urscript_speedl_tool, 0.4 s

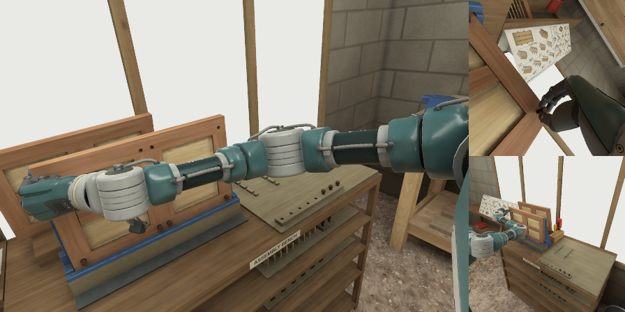R -386 250 461, -60 -10 79, -77 31 -55, 5, tips 15 37 124, 24 57 126, 6 57 125, -10 43 56, -22 41 51. Base. Camera 567, -3 43 90, 100 8 0

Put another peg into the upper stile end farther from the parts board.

speedl(in_tool([0.000, 0.001, 0.014, 0.00, 0.00, 0.00]), a=5)
rq_move(255)
set_thumb([0.000, 0.000, 0.000])
set_index([0.000, 0.000, 0.000])
set_middle([0.000, 0.000, 0.000])
set_ring([0.000, 0.000, 0.000])
set_little([0.000, 0.000, 0.000])
set_base([0.000, 0.000, 0.000])
